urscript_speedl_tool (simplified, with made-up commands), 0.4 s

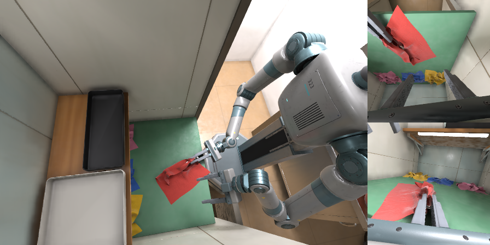R 164 1024 214, -90 6 -44, -44 0 90, 13. L 186 856 46, -66 74 -9, 23 9 -97, 85. Base. Camera 1850, 11 91 40, 99 -12 0

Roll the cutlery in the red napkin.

right: speedl(in_tool([0.001, 0.042, -0.017, 0.00, 0.00, 0.00]), a=5)
right: rq_move(239)
left: speedl(in_tool([0.000, 0.000, 0.000, 0.00, 0.00, 0.00]), a=5)
left: rq_move(85)
set_base([0.000, 0.000, 0.000])
